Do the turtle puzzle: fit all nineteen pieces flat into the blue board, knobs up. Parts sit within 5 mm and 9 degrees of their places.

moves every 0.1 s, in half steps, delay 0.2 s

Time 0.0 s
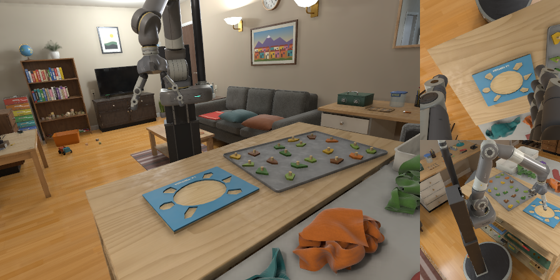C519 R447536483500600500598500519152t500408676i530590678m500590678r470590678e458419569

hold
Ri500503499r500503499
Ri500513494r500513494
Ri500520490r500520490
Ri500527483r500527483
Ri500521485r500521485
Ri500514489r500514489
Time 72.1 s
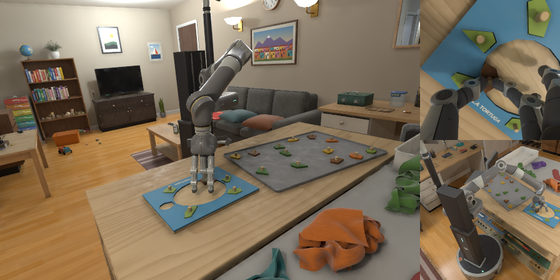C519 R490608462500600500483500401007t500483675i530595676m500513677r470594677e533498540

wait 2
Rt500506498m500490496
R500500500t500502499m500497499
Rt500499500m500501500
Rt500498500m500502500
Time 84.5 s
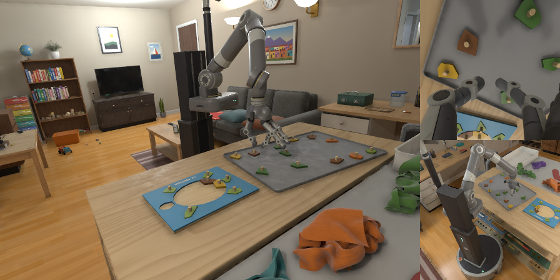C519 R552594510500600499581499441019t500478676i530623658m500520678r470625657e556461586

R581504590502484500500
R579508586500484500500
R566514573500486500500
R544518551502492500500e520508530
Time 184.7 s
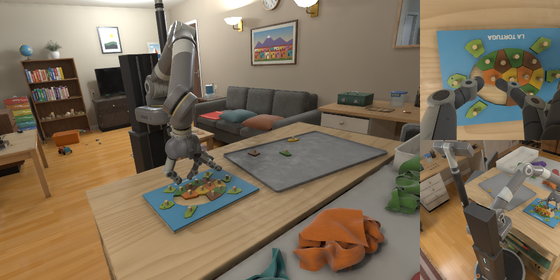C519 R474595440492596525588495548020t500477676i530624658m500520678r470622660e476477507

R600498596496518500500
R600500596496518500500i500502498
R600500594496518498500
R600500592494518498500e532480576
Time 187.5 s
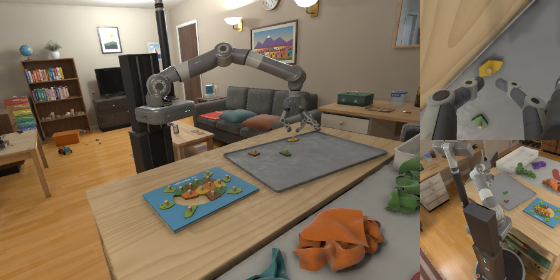C519 R607598565500600500593500464020t500477676i530623659m500520678r470621660e519497594

R500512502
R501532508
R501544510e507528509
R503538508
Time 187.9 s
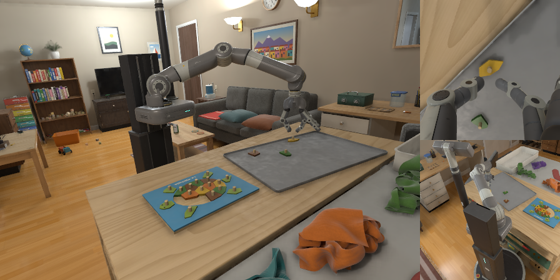C519 R607599565500600500593500464020t500477676i530623659m500520678r470621660e519497594

R500528504t500502499i500502498m500497499r500503497
R500518500t500505499i500499500m500493498r500501499
R498514498t500505500i500502498m500496500r500503497
Rm500498501r500504496
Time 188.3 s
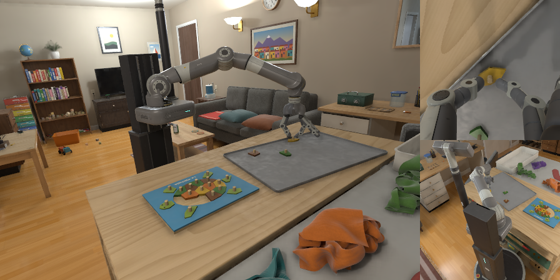C519 R608607567500600500593500464019t500477676i530623659m500520678r470621660e520502596

R500502500t500504500m500498501
Rt500504500m500496500
Rt500499500m500499500
Rt500503499i500503498m500495498r500504496
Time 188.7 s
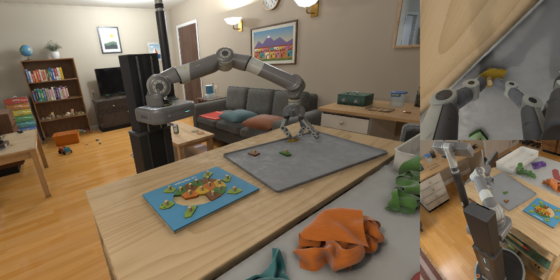C519 R608609567500600500593500464010t500482676i530621660m500516678r470620661e521503595

Rt500506498i500499501m500490496r500501499
R500494500t500509496i500494505m500486494r500496503
R500480500i500492506r500494505
R491466493500502500500t500507498i500491507m500491497r500494505
R476458480500506500500t500504499i500492506m500495498
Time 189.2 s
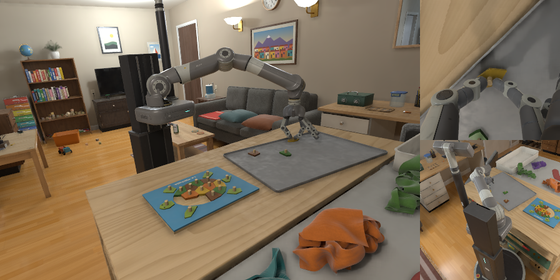C519 R608609567500600500593500464007t500483676i530620661m500514677r470617664e521503595

R457456459500510500500i500493505
R435462435500516500500i500497502r500501499e474438502
R417474420500522502500i500501499r500501499
R407484415500524502500t500504499i500501499m500494498r500499500
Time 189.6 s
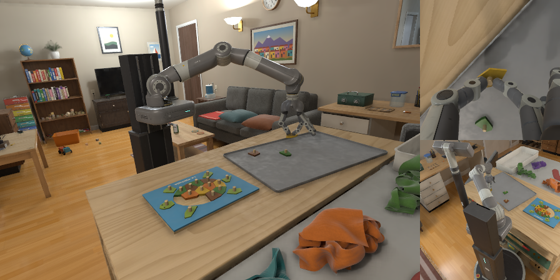C519 R602600562500600500592500460008t500483676i530610669m500514678r470610669e517493596

R405492411500524502500t500505498i500498501m500492497r500497502
R404496409500524502500t500506498i500495503m500491497r500494504e482462479
R404498407498524502500t500507497i500494504m500489496r500493504e486470479
R405500411498526502500t500508497i500494503m500488495r500495503e488472471
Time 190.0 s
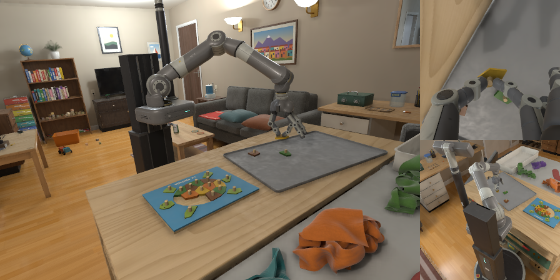C519 R583596544501600501583500444008t500483676i530609669m500514678r470609669e511480593

R405500411500526502500m500487495r500496502e489474465
R404500409500524502500i500497501m500488495r500496502e491478459
R406500409500524500500t500504498i500495502m500493497e491482457
R404500409500524500500t500503499i500495502m500495498r500497501e492486452
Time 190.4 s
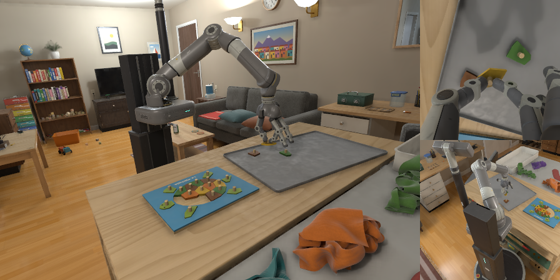C519 R561596523500600500571500429007t500484675i530602673m500514678r470603673e508473587

R405500411500524502500i500498501r500499500
R404498409500524502500i500502499m500494498r500501499
R405500411498524500500i500504498r500502499
R405500411498526500500e495500442
